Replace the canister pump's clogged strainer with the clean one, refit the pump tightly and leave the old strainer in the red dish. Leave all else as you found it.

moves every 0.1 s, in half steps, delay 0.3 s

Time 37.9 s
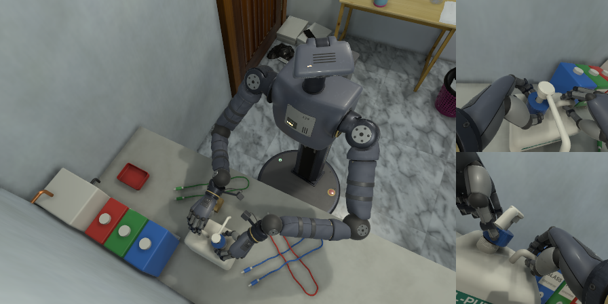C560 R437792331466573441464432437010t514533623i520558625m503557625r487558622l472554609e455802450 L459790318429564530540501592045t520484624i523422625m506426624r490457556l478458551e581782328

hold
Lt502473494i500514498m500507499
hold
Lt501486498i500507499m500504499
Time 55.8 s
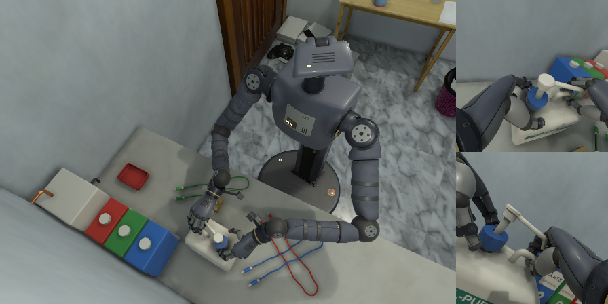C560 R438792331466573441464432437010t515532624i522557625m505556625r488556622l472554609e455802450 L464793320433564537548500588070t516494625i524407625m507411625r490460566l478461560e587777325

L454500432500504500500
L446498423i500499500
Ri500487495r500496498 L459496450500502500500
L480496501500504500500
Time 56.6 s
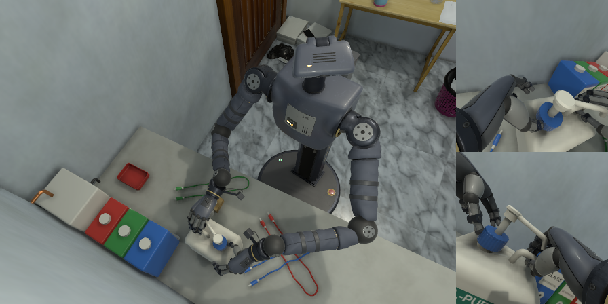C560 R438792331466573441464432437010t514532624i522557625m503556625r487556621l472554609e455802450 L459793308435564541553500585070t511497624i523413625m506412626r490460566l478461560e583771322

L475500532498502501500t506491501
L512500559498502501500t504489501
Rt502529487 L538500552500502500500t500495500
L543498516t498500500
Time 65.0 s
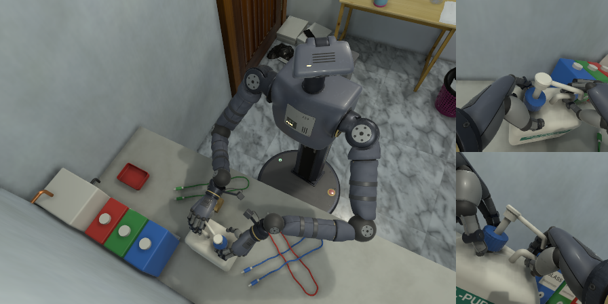C560 R438792331466573441464432437009t515532624i520557625m503556625r488556621l472554609e455802450 L462794320430564532542501591072t515495624i524407625m507409626r490460566l478461560e585778325

L471500446r500500499
L454500423i500502501
L458500428i500498500
L474498473500500500500
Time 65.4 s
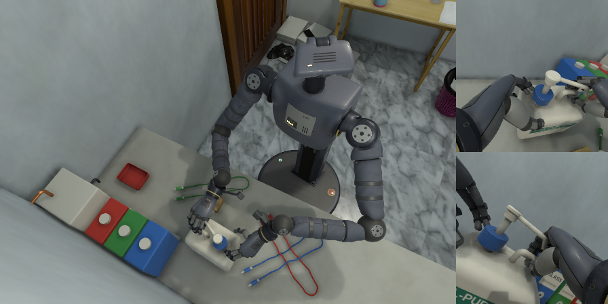C560 R438792331466573441464432437010t514532624i520557625m503556625r488556621l472554609e455802450 L466794316430564533543501590066t515495624i523414625m506412625r490459566l479461560e590776324

L486496520
L480498538t503495500
L469500538t506496501
L460502527t508494501
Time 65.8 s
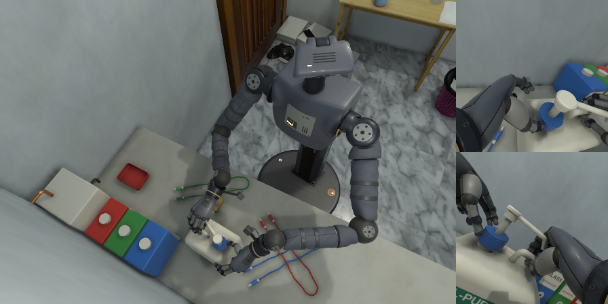C560 R438792331466573441464432437010t514532624i520557625m503556625r488556621l472554609e455802450 L460793308431564533544500590071t511498624i523413625m506412625r490460566l479461560e584773323

L460502521t509492501
L487500543t506490501
R503498500 L517500565t502492501
L537498542t500497500r500501501
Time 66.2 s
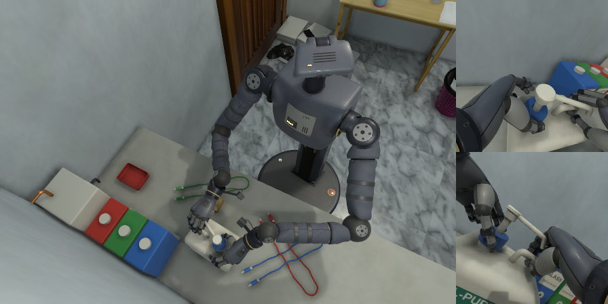C560 R438792331466573441464432437010t514532624i520557625m503557625r488556621l472554609e455802450 L454793315431564534544500590073t515500624i523412625m506412625r490460566l479461560e579775324

L541498504t497502500
L548500485t496504499
L556500491i500501501m500506500
L553500506t499502500i500504501m500506500
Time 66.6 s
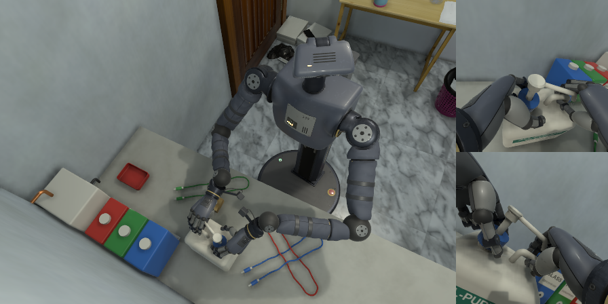C560 R438792331466573441464432437010t514532624i520557625m503556625r488556621l472554609e455802450 L457793323431564533543501590066t519491625i523411625m507407625r490460566l479461560e580778325

L542502514m500503500
L507500483i500507501m500499500
L471500446i500507501
L453498422500502500500i500502500
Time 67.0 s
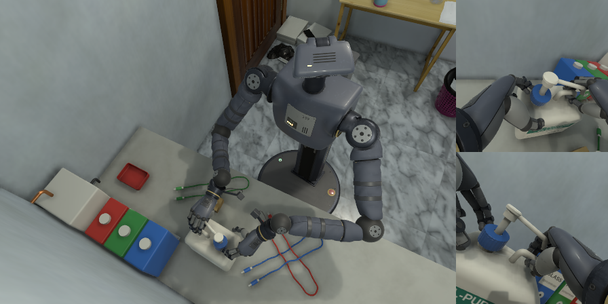C560 R438792331466573441464432437010t514532624i520557625m503557625r488556621l472554609e455802450 L468793321430564533543501590070t515495624i524407625m506413625r490460566l479461560e591777324

L455498427i500499500
L472498471500502500500
L485498519500504500500
L480500538500504500500t503494500
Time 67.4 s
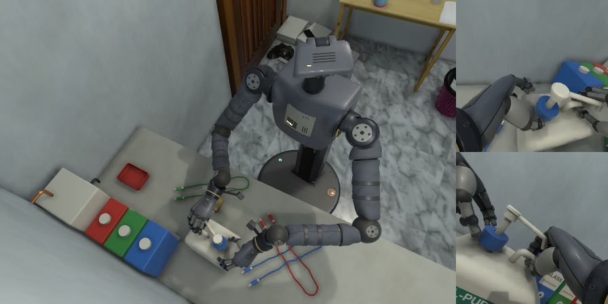C560 R438792331466573441464432437010t514532624i520557625m503556625r488557621l472554609e455802450 L462793309431564534544500590067t515495624i524414626m506412625r490460566l479461560e587774323

L469500540500504500500t505494501
L461500529500504500500t506493501
L460500521498502501500t507492501
L490500543498502501500t505490501
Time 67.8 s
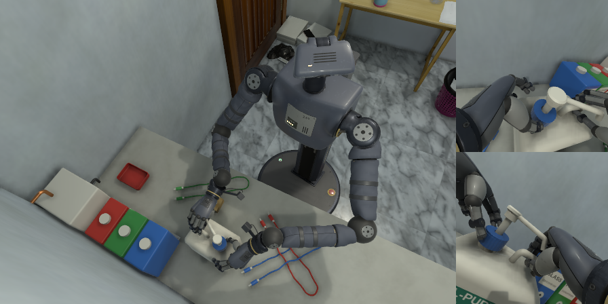C560 R438792331466573441464432437010t514532624i520557625m503557625r488557621l472554609e455802450 L458793312432564536547500588072t510499623i524412626m506411625r490460566l479461560e583772323

Ri500485494r500498499 L523500563500504500500t503491500
L540500540t500497500r500500501
L541500499501504502500t497503500
L548500479500506500500m499504500
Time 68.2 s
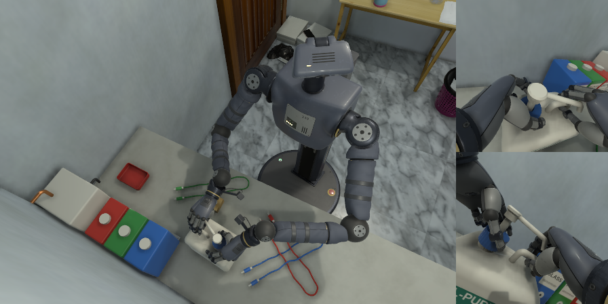C560 R438792331466573441464432437009t514532624i520557625m503556625r488556621l472554609e455802450 L454793320433564538550501587065t518492625i524412626m506411625r490460565l479461560e578774324

L555500484500506500500t498504500m499506500
L554500498500504500500t499502500i499503500m499506500
L541500507502504499500i498505500m500502500
L503500482502506499500i499506500
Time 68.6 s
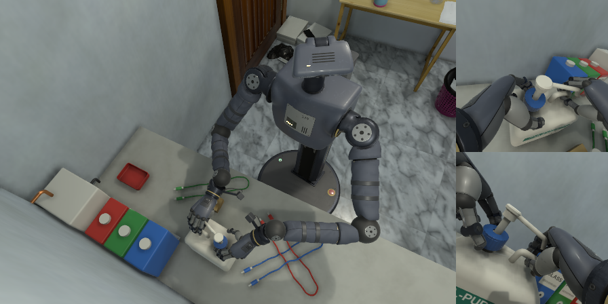C560 R438792331466573441464432437009t515532624i522557625m503556625r488557621l472554609e455802450 L463792320434564540553501585070t516493625i525408626m506409625r490460566l479461560e587773323

Rt503531487 L464500447500506500500i499506500m500499500
L443498428500506500500i500502500m500499500
L443498435i500499500
L467496478500504500500
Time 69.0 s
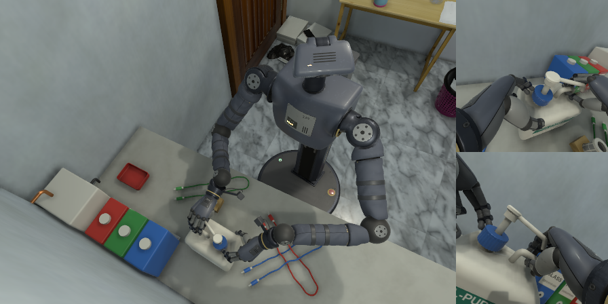C560 R438792331466573441464432437010t515532624i522557625m503557625r487557621l472554609e455802450 L466793315436564543556500583067t515495625i523413625m506413625r490460566l479461560e590770321

L490498522498504501500
Rt503530487m502489495r500498500 L487500540498504501500t503493501
L475500541500504500500t505494501
L464500534500504500500t506493501
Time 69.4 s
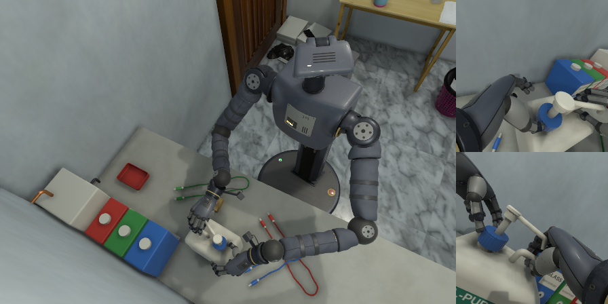C560 R438792331466573441464432437010t515532624i522557625m503557625r487557621l472554609e455802450 L458792308438564546559500581072t512499624i523412625m506412625r490460566l479461560e582767321

Rt503529487m500491496r500497499 L466498522t506490501
L502498514500502500500t503489501
L539496511500504500500t502489500
Rt503531486i498484493m500490495 L538498507
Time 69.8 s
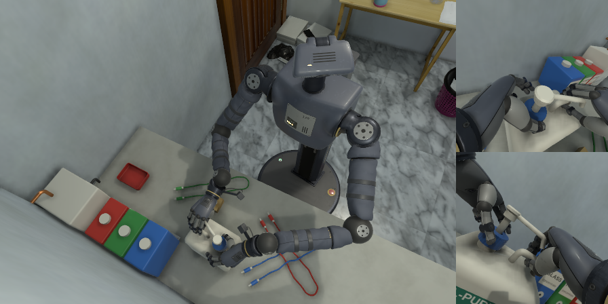C560 R438792331466573441464432437010t515532624i522557625m505557625r487557622l472554609e455802450 L453792316440564548562500578073t515500624i523412625m506412625r490460566l479461560e578768321

Lt498501500
L501500502t497505500
hold
Lt499503500
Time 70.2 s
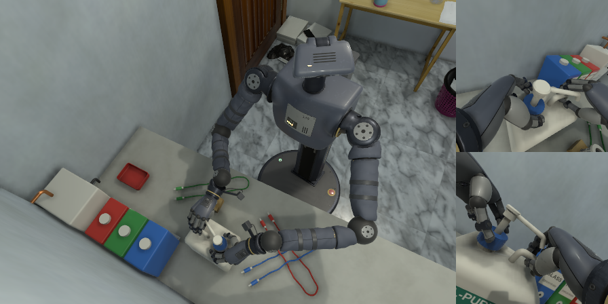C560 R438792331466573441464432437010t515532624i521557625m505557625r487557622l472554609e455802450 L458792317441564549564500577062t518489624i523412625m506412625r490460566l479461560e582768321

hold
Lt500501500
hold
L500500500
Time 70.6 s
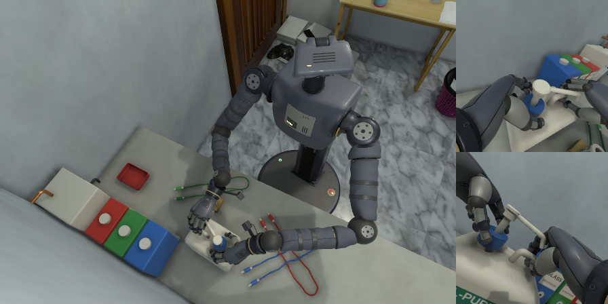C560 R438792331466573441464432437010t515533624i521557625m505557625r487557622l472554609e455802450 L458792317441564549564500577067t515494624i523412625m506412625r490460566l479461560e582768321

L499508496
L498514494
L497510497
hold
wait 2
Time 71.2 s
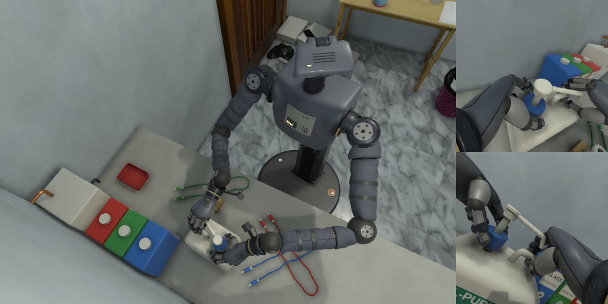C560 R438792331466573441464432437010t515533624i521557625m505557625r487557622l472554609e455802450 L457794317441564549564500577067t515494624i523412625m506412625r490460566l479461560e582769321

hold
Lt500496500i501504500m500504500
Lt500488500i501512500m500512500
Rt503532485r501496499 Li500512500m500512500
Lt499500500i500499500m500499500
Lt500495500i499497500m500498500r500500499l500500499
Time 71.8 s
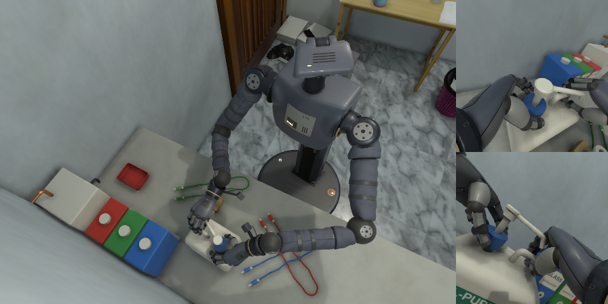C560 R438792331466573441464432437010t515533624i521557625m505557625r487557622l472554609e455802450 L457794317441564549564500577063t515493624i524414625m506414625r490460566l479461560e581769321

Lt501485498i499502499m500502498r500500497l501500497
Lt502475496i499511499m500510497
Lr500500497
Lt502473494i500512498m500513497r500500497l501500497
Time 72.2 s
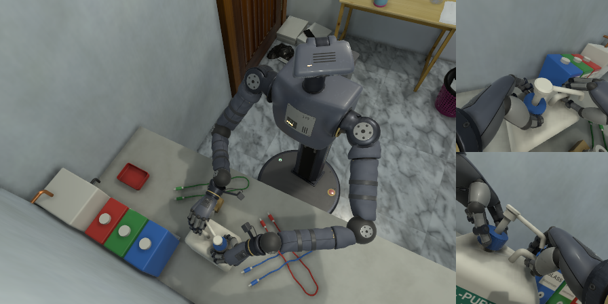C560 R438792331466573441464432437010t515533624i521557625m505557625r487556622l472554609e455802450 L457794317441564549564500577055t515489625i523419625m506419626r490460566l478461559e581769321

Lt501473494m500513498
Li499512498r500500497
L500498497500496500500r500499497l500500498
L502496499500490500500l500500498
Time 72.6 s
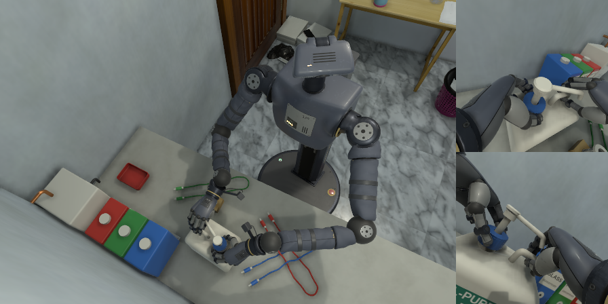C560 R438792331466573441464432437010t515533624i521558625m505557625r487556622l472554609e455802450 L457794317441564549564500577047t516485624i524424625m506423624r490460562l479461556e581769321

L501494502500484500500t502472494r500499498l500499498
L501494502500478500500
Rr500495498 L501492502498476501500r500499498l500499499
L503492503498476501500
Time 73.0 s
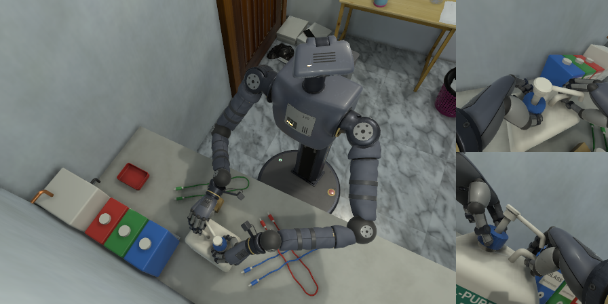C560 R438792331466573441464432437009t515533624i521558625m505557625r487556622l472554609e455802450 L457794317439564546560500580047t515485624i524424625m507423625r490460558l479461553e582769321

L501492504500476500500
L500492503500476500500r499499499l500499499
L501498502500476500500
L501496502500476500500
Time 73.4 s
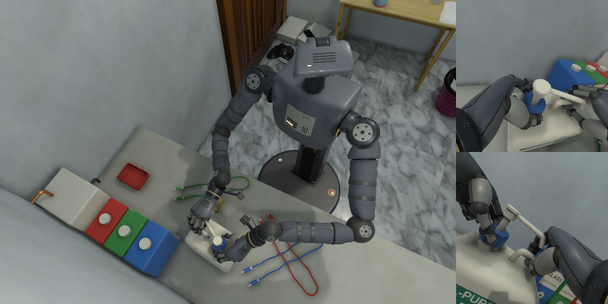C560 R438792330466573441464432437009t515533624i521558625m505557625r487556622l472554609e455802450 L457792317431564534545500589047t515485624i524424625m507423625r490459557l478459552e582773323

L501494502500474500500t506473495m499514496r500499500
L503492500498476501500
L503492500498480501500t509474495m499515495
L502492499498484501500
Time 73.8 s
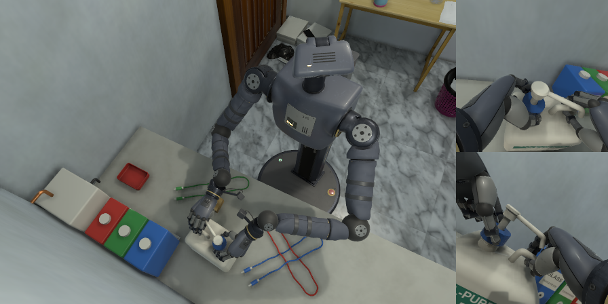C560 R438792330466573441464432437009t515533624i521558625m505557625r487556622l472554609e455802450 L457791317427564523529500596046t511484624i524424625m507422626r490458556l478458551e579777325

L503492497t511474495
hold
Lt502473494m500512497
hold
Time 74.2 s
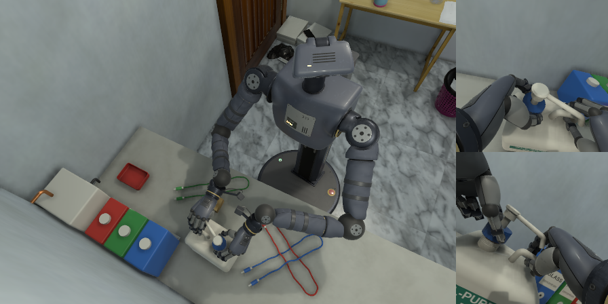C560 R438792330466573441464432437009t515533624i521558625m505557625r487556622l472554609e455802450 L457790317424564513517500599046t517485624i524424625m506423625r490457556l478458551e576779327

L500500503t499473494
hold
hold
Rt502531486r501495498
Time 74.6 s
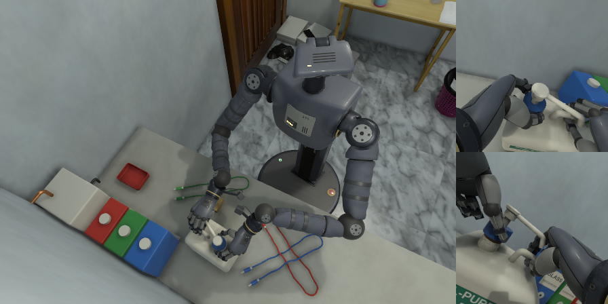C560 R438792330466573441464432437009t515533624i521558625m505557625r487556622l472554609e455802450 L457790317424564512516500599046t519485624i523423625m506424625r490457556l478458551e576780327

Rt501524491i499488495m500493497r501496499
Rt500509498i500496499m500497499r500499500 Lt499474494
Rt500499500i500501500m500501500r500501500l500501500
Rt500498500i500502500m500502500r500502500l500503500
Rt500498500i500503500m500503500r500504500l500504500
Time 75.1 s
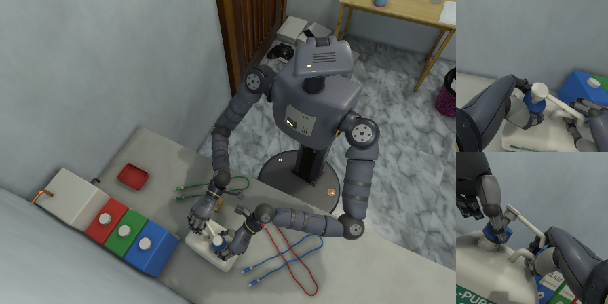C560 R438792330466573441464432437010t515532624i521558625m505557625r487556622l472554609e455802450 L457790317424564512516500599046t518485624i523423625m506423625r490457556l478458551e576780327

Rt500497500i500504500m500504500r500505500l500505500
Rt500489500i500512500m500513500r500510499l500517500
Rt500482500i500519500m500518500r500521499l499520501
Rt500477500i500524500m499524500r500527500l498526500
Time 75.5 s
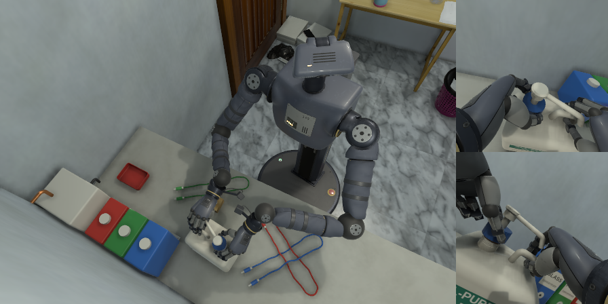C560 R438791331466573441464431437015t515529624i521560625m505559626r487558622l472557609e455802450 L457790317424564512517500599046t516485624i524424625m506423625r490457556l478458551e576780327

Rt500484500i500518500m499519500r501521500l500519499
Rl502511498
Rl502504498
Rt500495500l501502499
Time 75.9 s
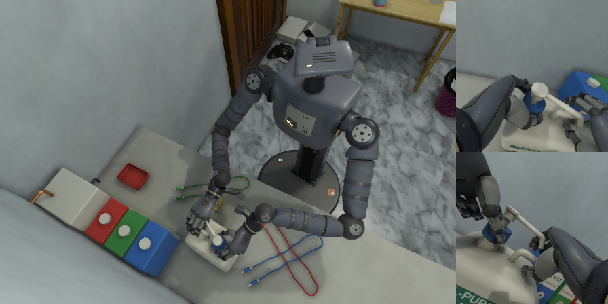C560 R438791331466573441464432437051t515513624i521579626m505578626r487579622l471579611e455802450 L457790317424564512517500599046t516485624i524424625m506423625r490457556l478458551e576780327

Rt500494500
Rt500493500l501499501
Rl500499501
R500502503t500492500l500501500
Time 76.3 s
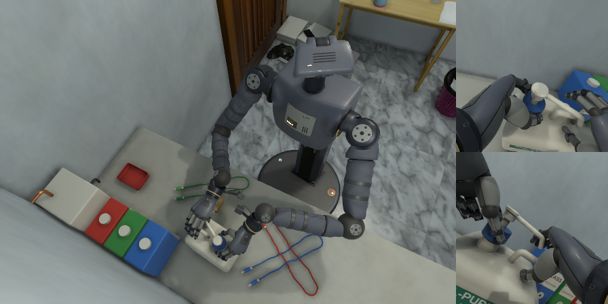C560 R438791331466573441464431437066t515508624i521589626m504589626r488590622l472591608e455802450 L457790317424564512517501599046t516485624i524424625m506423625r490457556l478458551e576780327

R499494511500504500500t500492499l500501500 L500498500500506500500
R498484523500508500500 L499496498500512500500
R499472535500510500500t499494499 L500496497500518500500
R497464542499512498500t500501500e492498512 L500494497500524500500
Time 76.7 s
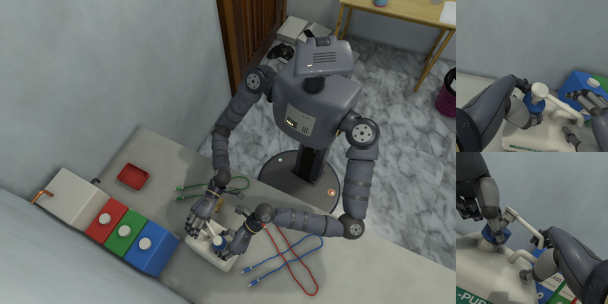C560 R438791331466573441463431437068t515506625i521589626m504589626r488590622l472591609e455802450 L457790317424564513517500599046t516485624i524424625m506423625r490457556l478458551e576780327

R499466538498514491500t500504501 L499492496500530500500
R501472528495516486500 L499492496502534499500
R504482517492518478500t500503500 L499490496500536500500m500513496
R505488512490520474500 L499488493500534500500
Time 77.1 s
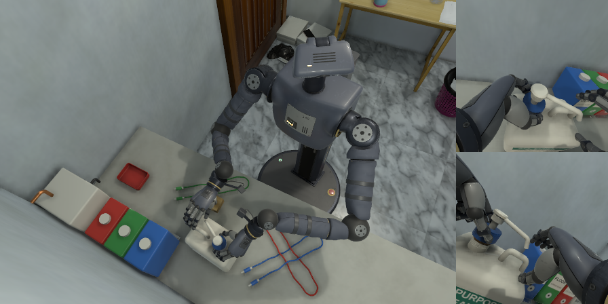C560 R437785339462573443457432441074t515500624i521589626m504589626r488590622l473592608e455803452 L457789317427564525532500595046t516485624i524424625m506423625r490457556l478458551e579777325

R505492509491520471500 L499484496500528500500
R505492509491520471500 L500478497500522500500
R505490509489520472500 L500464500500512500500
R505492506489520472500e513500475 L500446500
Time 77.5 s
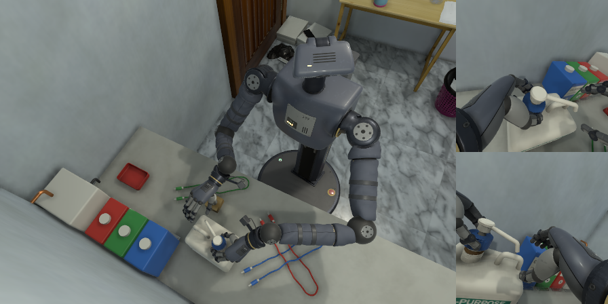C560 R438781343467576444438438452070t515504624i521589626m504589626r488590622l473592608e459805450 L457787317436564542555500583046t516485624i524424625m506423625r490457556l478458551e582769321

R508494501489518470500e497490476 L500428503
R513494494489518470500e498486470 L500420500
R523498480491520471500e506486461 L510422494
R529500469489520472500e510484454 L525432483497500500500
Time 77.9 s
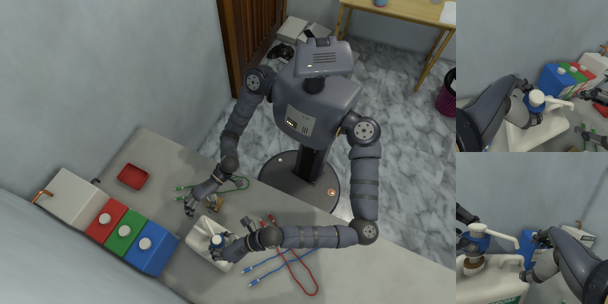C560 R440780344476577441420450467070t515504624i521589626m504589626r488590622l473592608e465807444 L457777316439564547561500579046t515484624i524424625m507423625r490457556l478458551e581763319

R532500464489518472500e512482453 L551458464496500501500
R534500463491518471500e513480451 L574486448493500501500
R535502461491518471500e516480451 L585500442493500501500
R535502461489518472500e526484454 L582500442493502501500
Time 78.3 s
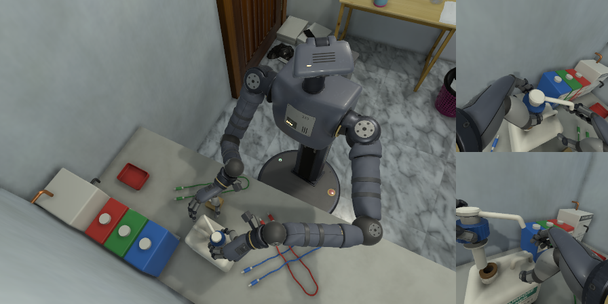C560 R446779338486576437406470486070t515504624i521589626m504589626r488590622l473592608e466803433 L463761312439565546561502579046t515484624i524424625m507423625r490457556l478458551e585755317

R529502467490518474500e523484459 L574502448493502501500
R525500473492516478500e511480467 L563502456493500501500
R517500480494510484500e503484479 L545500469
R512500487496506490500e499488487 L528500481497500500500
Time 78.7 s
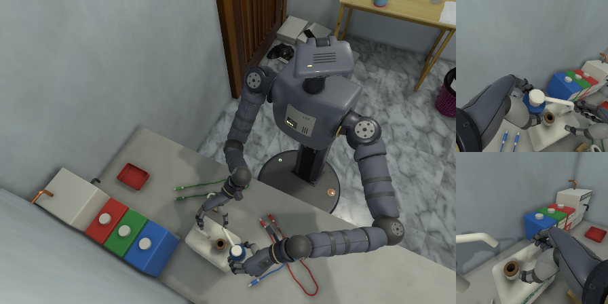C560 R453780330492574433401488499070t515504624i521589626m504589626r488590622l473592608e470800425 L479761301439567543561506579046t515484624i524424625m507423625r490457556l478458551e597755317

R506502495 L513500491
L503500497
hold
R500500500499500498500
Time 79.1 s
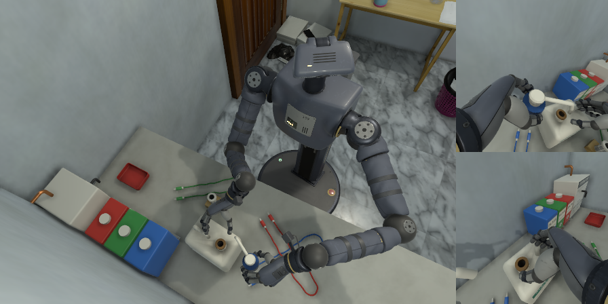C560 R457780326495572431400499507070t515504624i521589626m504589626r488590622l473592608e471796420 L488762295438568540561509578046t515484624i524424625m507423625r490457556l478458551e606754318

hold
R500500500500500500500
hold
hold
hold
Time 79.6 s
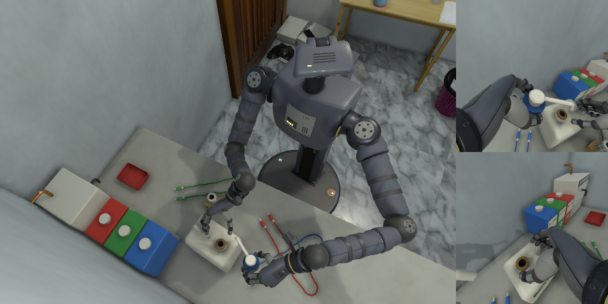C560 R457780326495572431400500507070t515504624i521589626m504589626r488590622l473592608e471796420 L488762295439568540561509578046t515484624i524424625m507423625r490457556l478458551e606754318

R498498501
L498498501
hold
Lt503474495m499514495
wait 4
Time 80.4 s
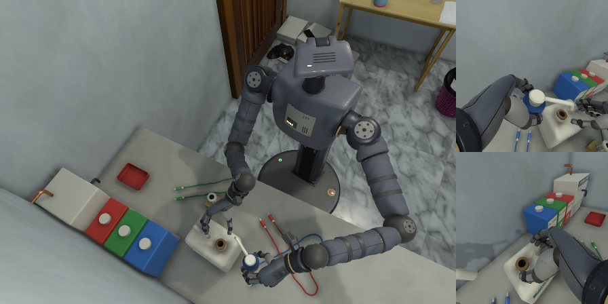C560 R457780326495572431400500507070t515504624i521589626m504589626r488590622l473592608e471796420 L487762295439568540561509578046t516485624i524424625m506423625r490457556l478458551e606754318

Rt500499500i499503500m500496499r500499500
Rt500494500i498508500m500481491r500486498l501494502 Lt501473494
Rt500488500i496513499m501460471r501460481l503472500
Rt500486499i495513498m502461456r502455461l507449481
Rt500490498m502477464r502468451l506455456
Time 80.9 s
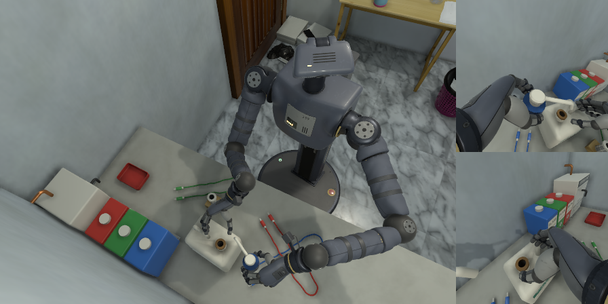C560 R457780326495572431400500507070t515503624i520592626m504582623r488586621l473590609e471796420 L487762295439568540561509578046t517485625i523424625m506424624r490457556l478458551e606754318

Rt500495499m501493481r501489465l502479454
Rm500498493r501498484l500498473
Rm500500494r500500495l499503491
Rm500500496l500501497 Lt500473494
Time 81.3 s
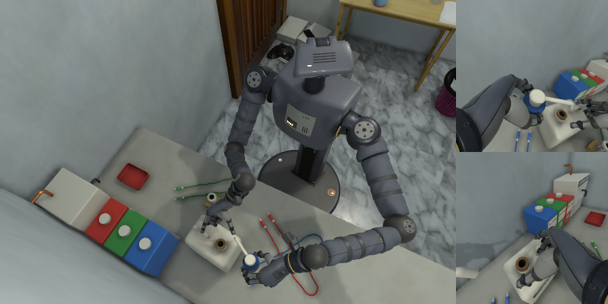C560 R457780326495572431400500507070t515489623i515605624m506544581r490540576l479537579e471796420 L487762295439568540561509578046t517485625i523424625m506423624r490457556l478458551e606754318

Rt500503501i500492502r500500498l501500497
R500508497t500511501i500483501e494500502 L500500500500500503500
R500518494t500513501i500484501e488498505 L501500502499500508500
R502532487t500513500i500489500e484498509 L503500500499500511500
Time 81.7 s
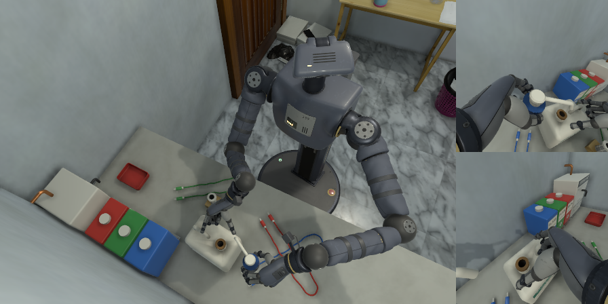C560 R457780326495572431400500507071t515488623i515605624m506544575r490540567l478539561e471796420 L487762295439568540561509578046t516485625i523424625m506423624r490457556l478458551e606754318

R504542483t500511500i500495500e492502509 L503500500499500511500
R501544480t500506500i500495500 L503500500499502511500
R502538477t500506500i500495500 L501500502498502510500
R502528477t500505500i500497500
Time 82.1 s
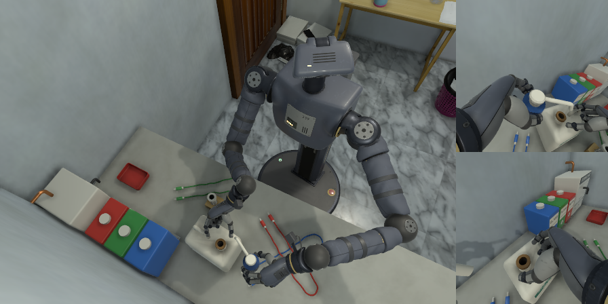C560 R457786324495572431400500507046t515504624i515586625m506544575r490540566l479539560e469796421 L488762295434564540560514578046t515485624i523424625m506423624r490457556l478458551e608756319

R500518484t500501500
R499508493t500509500i500490500m500500498r500501499l500500499 L500500500
Rt500502500i500497500m500500499r500501500l500501500
R500500500t500501500i500502500m501500500l500501500
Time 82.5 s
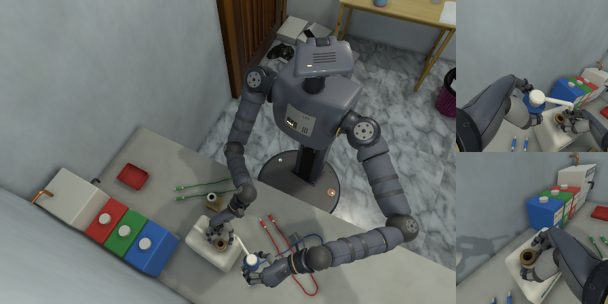C560 R457793319495572431400500507038t515510624i515582625m506544575r490540566l479539560e471797421 L488762295431561540560517578046t515485624i523424625m506423624r490457556l478458551e610757319

Rm500500501r500500501l500500501
hold
hold
Rt500504500i500497500
